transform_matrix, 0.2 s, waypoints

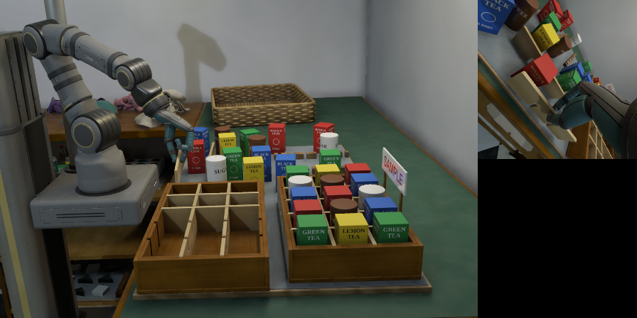R 302 -170 72, -7 -26 -96, 100 0 -7, 0, tips 13 30 104, 14 46 106, 5 37 61. Base. Camera 480 -1247 415, -3 95 -31, 100 2 -4
matrix: -0.021 0.998 -0.068 0.302 0.967 0.003 -0.256 -0.170 -0.255 -0.071 -0.964 0.072; gripper: 0.000; thumb: 0.013 0.030 0.104; index: 0.014 0.046 0.106; middle: 0.005 0.037 0.061
base: 0.000 0.000 0.000

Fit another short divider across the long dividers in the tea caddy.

matrix: -0.021 0.997 -0.068 0.303 0.967 0.002 -0.256 -0.170 -0.255 -0.071 -0.964 0.117; thumb: 0.013 0.032 0.104; index: 0.014 0.043 0.105
